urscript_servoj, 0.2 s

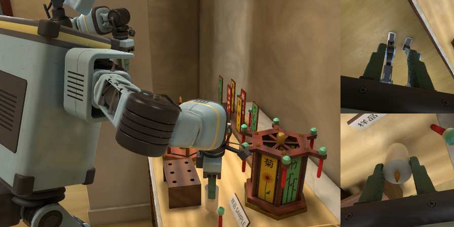R joints 99 121 -103 135 77 -69 73, 184 -505 106, 0 0 -100, -84 -54 0, 39. L joints 119 35 -80 110 -79 101 -103, 430 131 304, -1 0 -100, 0 -100 0, 34. Torso joints 451. Base. Camera -462 -937 683, 68 61 -40, 66 -75 -3
servoj([1.7276, 2.1156, -1.8043, 2.3554, 1.3470, -1.2032, 1.2686]) # right
rq_move(165) # right
servoj([2.0726, 0.6092, -1.4049, 1.9277, -1.3727, 1.7600, -1.7927]) # left
rq_move(176) # left
set_torso([0.451])
set_base([0.000, 0.000, 0.0000])

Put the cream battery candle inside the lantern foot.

servoj([1.7583, 2.1635, -1.6276, 2.4030, 1.4842, -1.3575, 1.2020]) # right
rq_move(176) # right
servoj([2.0741, 0.6086, -1.4042, 1.9269, -1.3721, 1.7608, -1.7928]) # left
set_base([0.000, 0.000, -0.0002])
